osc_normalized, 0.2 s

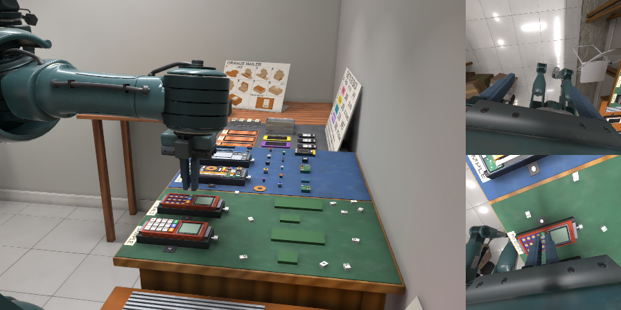R 329 -358 59, 0 0 -100, 24 -97 0, 9. L 313 162 269, 0 0 -100, 0 -100 0, 110. Base. Camera -349 -828 428, 83 44 -34, 47 -88 0

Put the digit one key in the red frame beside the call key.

[-0.007, 0.056, -0.028, -0.008, -0.003, 0.124, 0.85, 0.000, 0.000, 0.000, 0.000, 0.000, 0.000, -1.00, 0.000, 0.000, 0.000]
